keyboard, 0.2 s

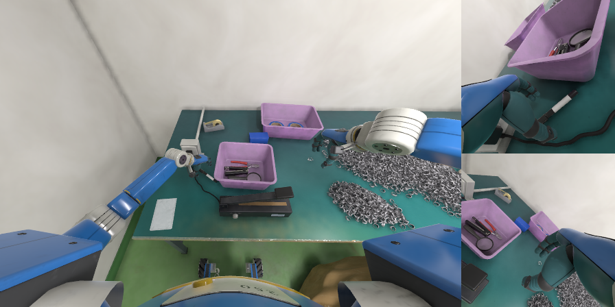R 299 392 331, -1 100 0, 0 0 100, 54, tips 15 12 124, 21 81 125, 4 82 125. L -149 690 483, 0 100 0, -62 0 -78, 73, tips 15 -3 125, 21 -92 125, 4 -92 125. Base. Head 0 49. Camera 754, 0 75 66, 100 0 0

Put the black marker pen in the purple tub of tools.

L> d4 f5 w1 x10 thumb 0 -2 0 index 0 7 0 middle 0 10 0
